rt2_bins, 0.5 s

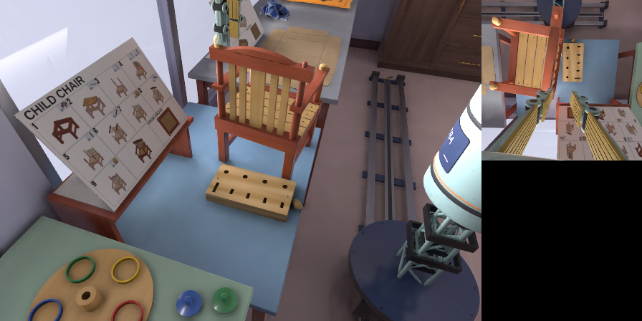R 766 52 524, 1 -1 -100, 12 99 -1, 44. Base. Camera 479 778 819, 24 -68 -70, -94 -33 0

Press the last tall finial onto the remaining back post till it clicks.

0 75 179 65 129 129 134 186 128 128 128
